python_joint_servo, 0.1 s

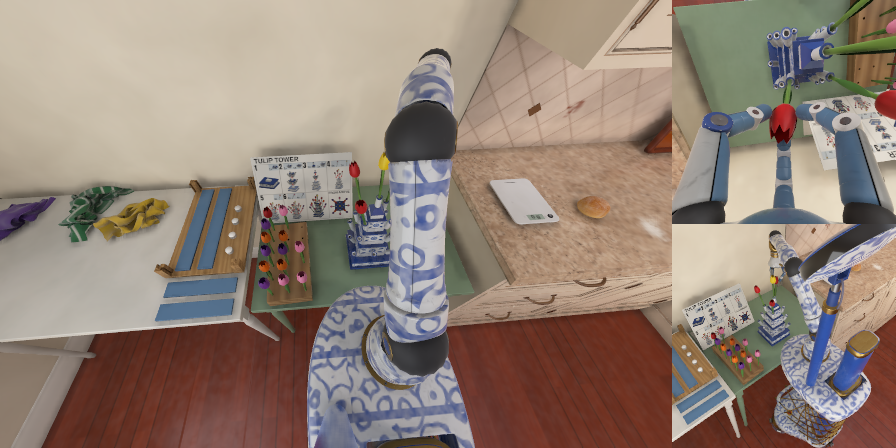R joints -8 34 -34 72 20 90 -80, 533 -91 401, -16 10 -98, 57 82 -1, 32, tips 0 -25 146, 21 12 146, -20 11 146. Torso joints 593. Base. Camera 12 146 866, 57 -4 -82, -7 -100 0
arm.servo_j([-0.141, 0.596, -0.595, 1.260, 0.348, 1.569, -1.394])
arm.gripper.move(0.032)
arm.move_thumb(0.000, -0.025, 0.146)
arm.move_index(0.021, 0.012, 0.146)
arm.move_middle(-0.020, 0.011, 0.146)
torso.move(0.593)
base.move(0.000, 0.000, 0.000)

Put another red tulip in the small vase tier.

arm.servo_j([-0.134, 0.596, -0.594, 1.236, 0.348, 1.591, -1.392])
arm.gripper.move(0.038)
arm.move_thumb(0.000, -0.028, 0.146)
arm.move_index(0.025, 0.013, 0.146)
arm.move_middle(-0.024, 0.013, 0.146)
